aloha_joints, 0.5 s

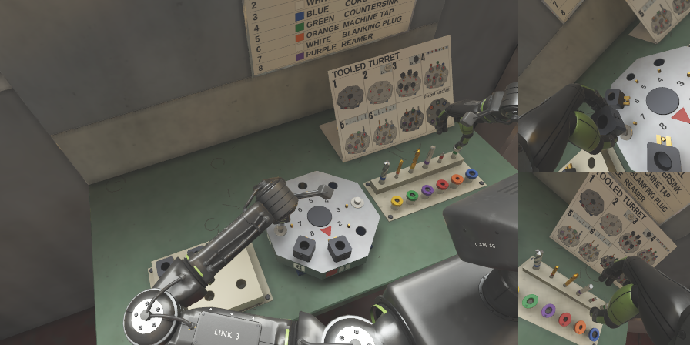R joints 79 77 -63 126 -109 80 -132, 433 -307 200, 0 0 -100, 100 0 0, 48, tips 15 15 124, 24 78 125, 6 78 125, -10 40 66, -22 39 59. L joints 87 62 -79 132 63 -77 59, 427 187 165, 0 0 -100, -98 21 0, 40, tips 15 -17 124, 24 -72 125, 6 -72 126, -10 -43 56, -22 -42 51. Torso joints 467. Base. Camera -42 339 929, 61 -15 -78, -34 -93 -10
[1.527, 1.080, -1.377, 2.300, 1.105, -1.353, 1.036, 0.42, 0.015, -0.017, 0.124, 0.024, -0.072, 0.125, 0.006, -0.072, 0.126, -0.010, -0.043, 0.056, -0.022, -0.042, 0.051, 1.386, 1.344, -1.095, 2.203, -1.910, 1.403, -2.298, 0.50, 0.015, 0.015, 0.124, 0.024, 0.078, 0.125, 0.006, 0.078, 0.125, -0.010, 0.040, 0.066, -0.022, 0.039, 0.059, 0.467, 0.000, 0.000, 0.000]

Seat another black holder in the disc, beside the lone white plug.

[1.559, 0.700, -1.418, 2.177, 0.992, -1.724, 1.564, 0.27, 0.017, -0.046, 0.117, 0.022, -0.057, 0.121, 0.005, -0.057, 0.119, -0.010, -0.043, 0.056, -0.021, -0.041, 0.051, 1.382, 1.349, -1.096, 2.207, -1.912, 1.398, -2.297, 0.50, 0.015, 0.015, 0.124, 0.024, 0.078, 0.125, 0.006, 0.078, 0.125, -0.010, 0.040, 0.066, -0.021, 0.039, 0.059, 0.469, 0.000, 0.000, 0.000]
